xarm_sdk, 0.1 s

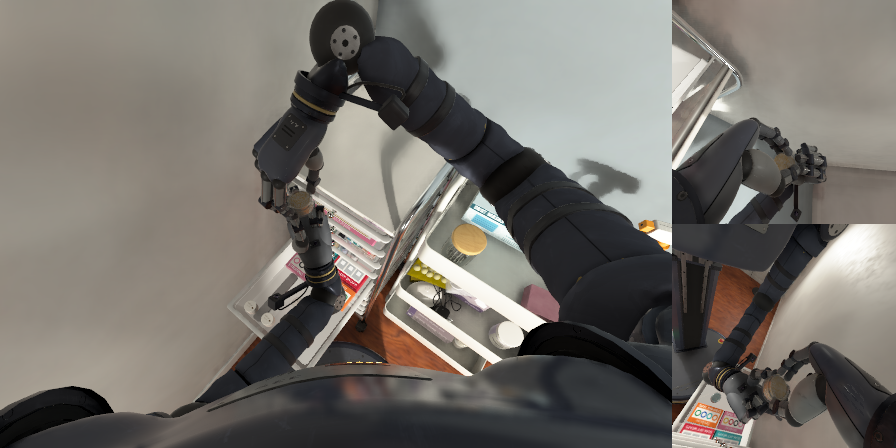R 379 19 1036, 0 0 -100, -59 81 0, 34, tips 14 20 124, 22 70 126, 6 68 125, -11 43 56, -22 42 51. L 377 26 1011, 0 0 100, -97 -23 0, 19, tips 23 -31 123, 23 -60 123, 6 -70 125, -10 -43 56, -22 -42 51. Camera 115 -8 1423, 48 -6 -88, -12 -99 0
right.set_servo_cartesian([379.2, 19.5, 1036.0, -180.0, 0.3, -143.8])
right.set_gripper_position(304)
right.move_thumb(14.1, 19.9, 124.1)
right.move_index(22.4, 70.0, 125.6)
right.move_middle(6.3, 68.5, 125.5)
right.move_ring(-10.5, 42.6, 55.9)
right.move_little(-21.8, 41.7, 51.1)
left.set_servo_cartesian([376.9, 26.1, 1011.3, -0.1, -0.1, 103.1])
left.set_gripper_position(169)
left.move_thumb(22.7, -30.8, 123.0)
left.move_index(23.4, -60.1, 122.8)
left.move_middle(6.2, -69.8, 125.1)
left.move_ring(-10.1, -43.0, 55.9)
left.move_little(-21.8, -41.7, 51.2)

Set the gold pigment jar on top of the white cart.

right.set_servo_cartesian([377.8, 21.5, 1035.5, -180.2, 0.3, -143.1])
right.set_gripper_position(165)
right.move_thumb(10.5, 63.9, 106.1)
right.move_index(21.2, 46.5, 117.5)
right.move_middle(5.1, 51.5, 117.6)
right.move_ring(-10.2, 42.4, 56.0)
right.move_little(-21.9, 41.6, 51.6)
left.set_servo_cartesian([377.1, 26.1, 1011.2, -0.1, -0.1, 103.1])
left.set_gripper_position(37)
left.move_thumb(26.9, -67.0, 104.9)
left.move_index(20.6, -45.5, 117.9)
left.move_middle(5.4, -42.8, 113.1)
left.move_ring(-10.2, -43.3, 55.7)
left.move_little(-21.1, -40.8, 52.0)
